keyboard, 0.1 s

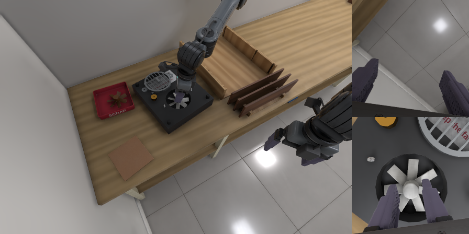R 4 558 447, -20 98 -1, 4 1 100, 36. L 316 466 160, 0 100 0, 90 0 -43, 94. Base. Camera 628, -1 85 52, 100 1 0

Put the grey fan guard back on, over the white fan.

R> a3 r13 w3 k1 e4 x10
